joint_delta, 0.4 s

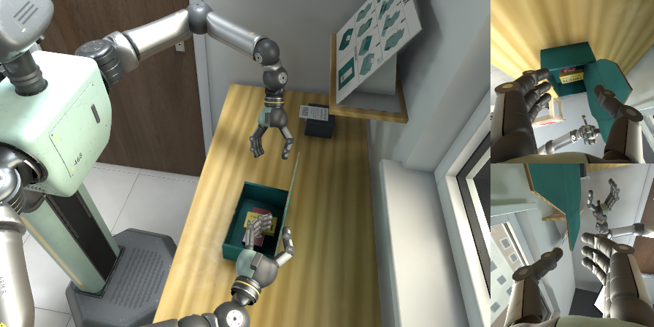R joints 70 56 -83 89 -1 43 -15, 648 -107 1082, 24 97 0, -97 24 2, 29, tips 0 -24 145, 23 23 146, 0 23 147, -23 23 146. L joints 98 56 -99 92 -61 27 -61, 593 222 984, 10 -56 -82, 96 -18 24, 69, tips 0 44 145, 23 -43 146, 0 -43 147, -23 -43 147. Torso joints 710. Base. Camera 655 -537 1810, -12 64 -76, 98 21 1

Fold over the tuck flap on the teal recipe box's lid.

R499500500498500501500501t500500500i500500500m500501500r500500500 L501476520342473634535501t500500500i500501501m500500500r500500500 B500500500
